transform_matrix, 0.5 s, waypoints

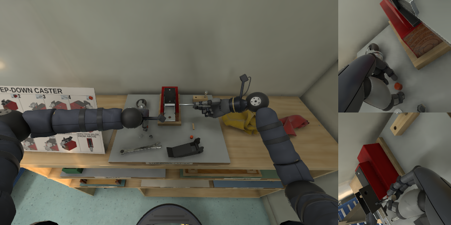R 540 -120 168, 1 100 0, 50 0 -87, 6, tips 15 35 124, 23 56 125, 6 55 126, -10 43 56, -22 41 51. L 518 112 41, 0 0 -100, -100 1 0, 15, tips 15 -26 124, 15 -67 126, 6 -44 74, -10 -40 66, -21 -39 59. Base. Head 0 50. Camera 127 0 606, 64 0 -77, 0 -100 0
right matrix: 0.867 0.498 0.007 0.540 -0.006 -0.004 1.000 -0.120 0.498 -0.867 0.000 0.168; gripper: 0.006; thumb: 0.015 0.035 0.124; index: 0.023 0.056 0.125; middle: 0.006 0.055 0.126; ring: -0.010 0.043 0.056; little: -0.022 0.041 0.051
left matrix: -0.007 -1.000 -0.001 0.518 -1.000 0.007 0.001 0.112 -0.001 0.001 -1.000 0.041; gripper: 0.015; thumb: 0.015 -0.026 0.124; index: 0.015 -0.067 0.126; middle: 0.006 -0.044 0.074; ring: -0.010 -0.040 0.066; little: -0.021 -0.039 0.059
base: 0.000 0.000 0.000
head: -0.001 0.872

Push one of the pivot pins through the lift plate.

right matrix: 0.867 0.498 0.006 0.541 0.000 -0.011 1.000 -0.103 0.498 -0.867 -0.009 0.166; gripper: 0.000; thumb: 0.016 0.050 0.119; index: 0.022 0.048 0.122; middle: 0.006 0.049 0.123; little: -0.021 0.041 0.051
left matrix: -0.008 -1.000 0.000 0.518 -1.000 0.008 0.001 0.112 -0.001 0.000 -1.000 0.041; gripper: 0.014; index: 0.016 -0.068 0.125; middle: 0.006 -0.043 0.075
head: -0.003 0.872
